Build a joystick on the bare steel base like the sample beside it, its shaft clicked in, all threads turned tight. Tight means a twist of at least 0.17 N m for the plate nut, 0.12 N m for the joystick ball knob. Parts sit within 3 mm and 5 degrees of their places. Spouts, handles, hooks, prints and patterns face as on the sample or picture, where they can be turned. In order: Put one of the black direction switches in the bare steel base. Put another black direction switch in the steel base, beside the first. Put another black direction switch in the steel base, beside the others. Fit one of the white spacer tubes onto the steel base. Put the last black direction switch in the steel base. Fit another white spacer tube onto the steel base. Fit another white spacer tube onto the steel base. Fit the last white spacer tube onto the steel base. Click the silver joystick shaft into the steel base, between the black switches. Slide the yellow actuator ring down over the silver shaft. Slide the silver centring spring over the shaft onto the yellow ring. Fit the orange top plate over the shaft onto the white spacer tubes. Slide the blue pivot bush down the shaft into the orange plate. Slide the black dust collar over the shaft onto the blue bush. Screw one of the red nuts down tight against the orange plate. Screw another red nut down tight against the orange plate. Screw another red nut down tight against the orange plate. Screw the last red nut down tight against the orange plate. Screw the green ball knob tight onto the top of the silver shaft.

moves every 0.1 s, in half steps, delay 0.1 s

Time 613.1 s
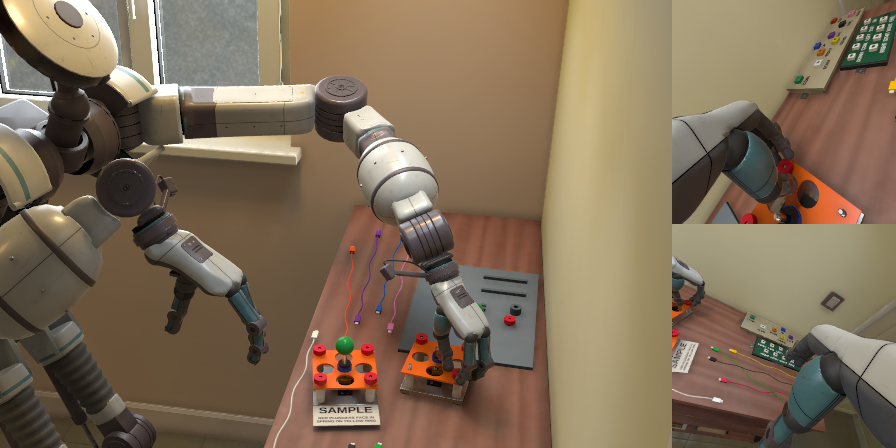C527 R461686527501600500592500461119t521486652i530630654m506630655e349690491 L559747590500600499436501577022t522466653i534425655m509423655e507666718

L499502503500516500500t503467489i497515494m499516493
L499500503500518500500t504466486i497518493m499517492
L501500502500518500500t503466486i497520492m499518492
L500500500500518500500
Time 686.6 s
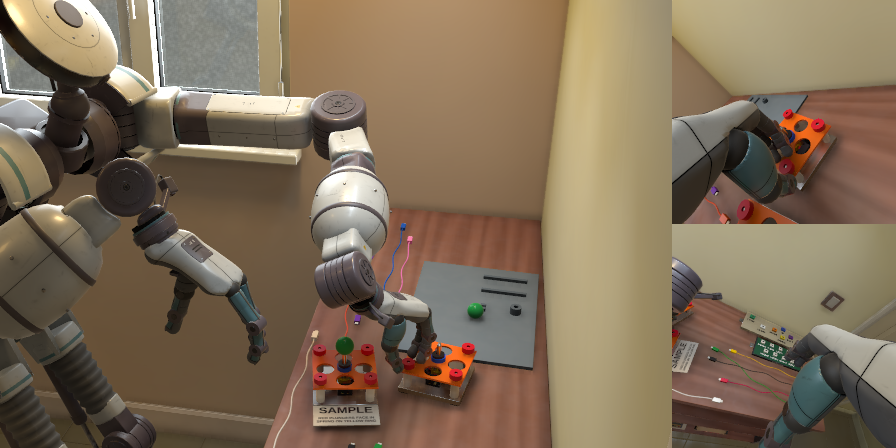C527 R461686527500600500592500461119t521486652i530630654m506630655e349690491 L537747598507600506428509431028t522466653i534418655m509418654e506665688

L503502501487450511500t500495499i500503499m500502499e491468469
L504502505487470511500t500498500i500501500m500501500
L502502506t500497500i500502500
Lt500493498i499504499m500503499
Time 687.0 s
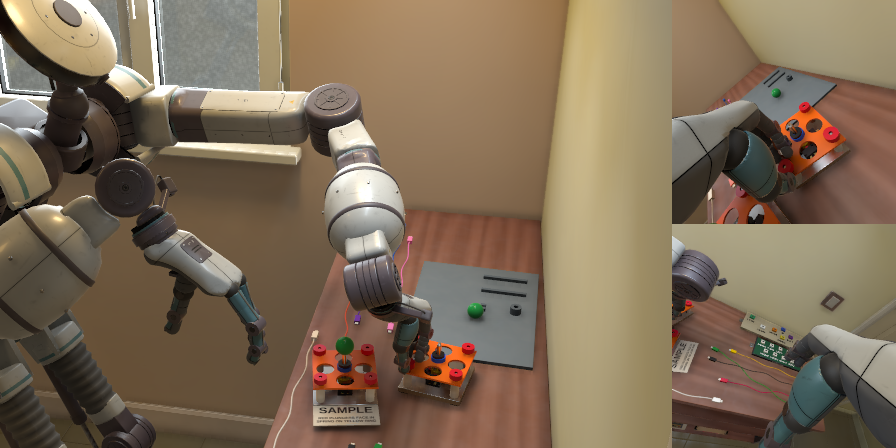C527 R461686527501600500592500461119t521486652i530630654m506630655e348690491 L537747598500600501453501412023t522463653i534420654m509419654e504658680

Lt500501500i500499500m500501500
Li500499500
L498500501500504500500i500500501m500500501
L498500501498512501500i500504501m500504501
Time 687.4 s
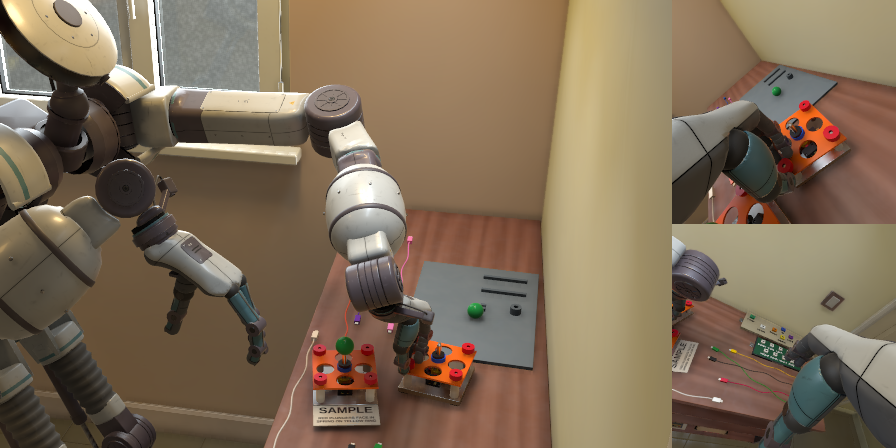C527 R461686527501600500592500461119t521486652i530630654m506630655e348690491 L537748598500600501453501412023t522464653i533420654m509420654e504659680

L496500501498522501500i500505500
L498500501500538500500i500506499m500505500e503476527
L498500501500550500500i500501499m500506499
L498500501500554500500t500492498i499506498m499504498
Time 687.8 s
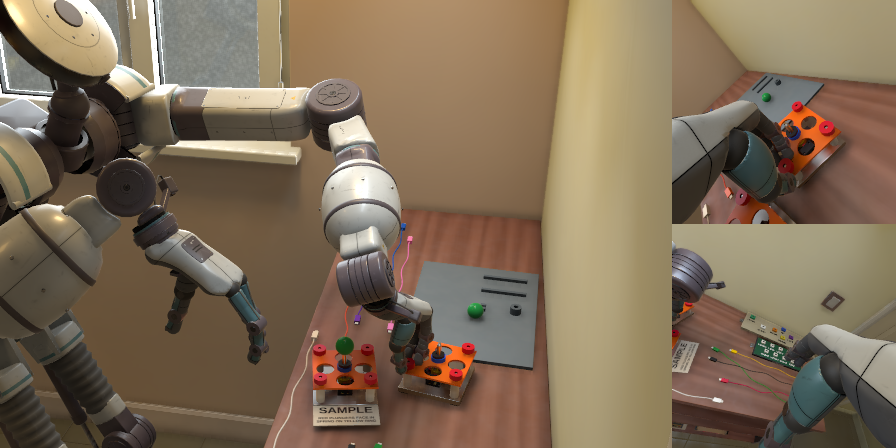C527 R461686527501600500592500461119t521486652i530630654m506630655e348690491 L537748599500600501437500423020t522464653i534424655m509424655e505657683

L498498501500554500500t502478494i498513496m499509496
L498500501500554500500t504466487i497520493m499515492e504480547
L498498501500556500500t503467487i497520493m499515493
L499498503498556501500t503467487i496520493m499516493
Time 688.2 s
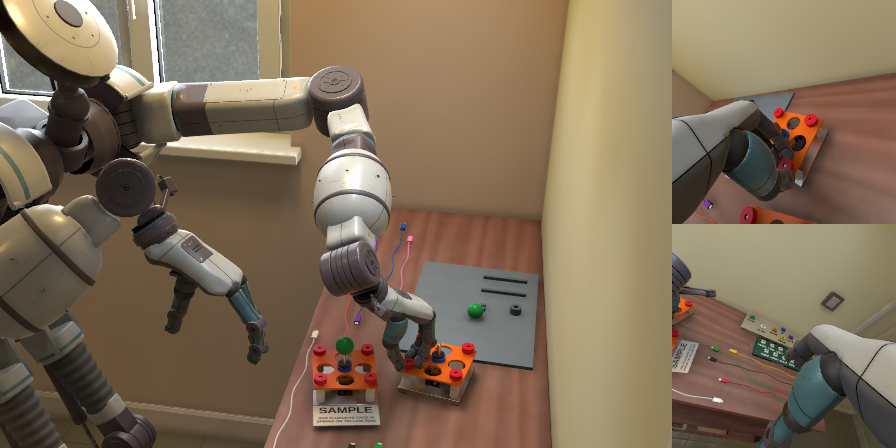C527 R461686527501600500592500461119t521486652i530630654m506630655e348690491 L536748599500600501412501452012t522459652i534425655m509427653e506653691

L501498502498554501500t503469487m499515493e502482559
L501498504498554501500t503471488i496519493m499514493
L501498502500554500500
L501498504498554501500t502475491i497517494m500512495e499494558
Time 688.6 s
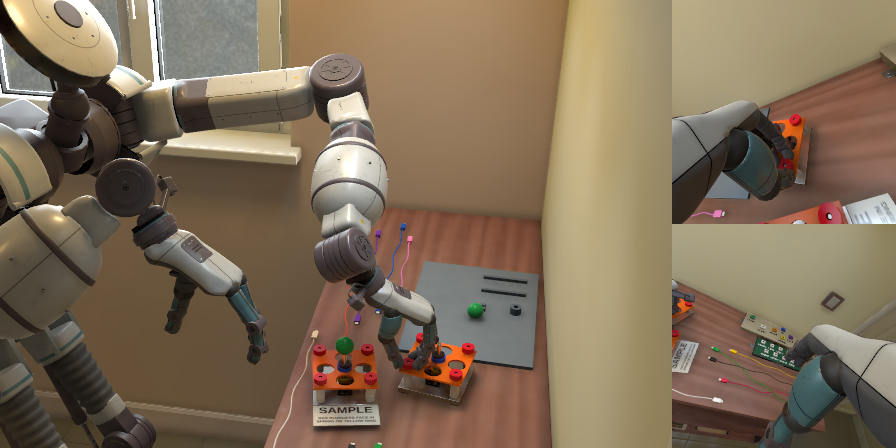C527 R461686527501600500592500461119t521486652i530630654m506630655e348690491 L536748599501600500401501489011t523458652i534426655m508428653e506649702

L501498504498554501500t501475490m500512494
L501498504498554501500t501476491m500511495
L501498504498554501500t501477492i497516494m499511495e496498554
L503498503498554501500
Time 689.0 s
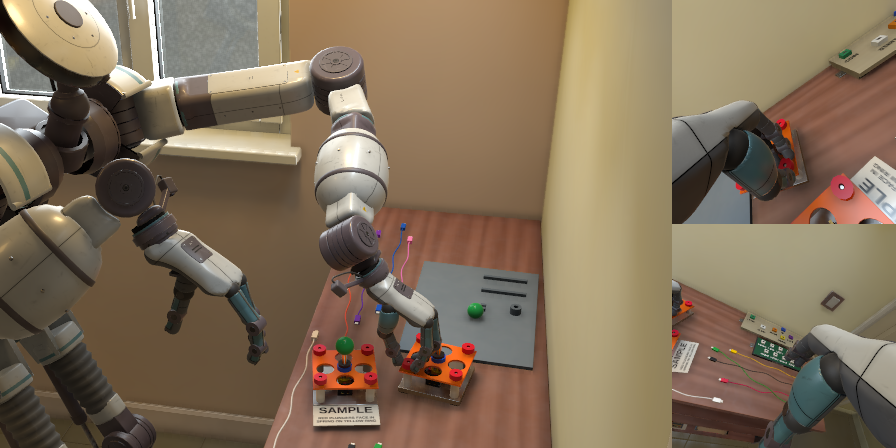C527 R461686527501600500592500461119t521486652i530630654m506630655e348690491 L536748599501600500404501526011t523458652i534425655m508428654e506649713

L503498503501554502500t500479492m500510495
L503498503501554502500e494494538
L503498503498554501500
L501498502498556501500e493488530
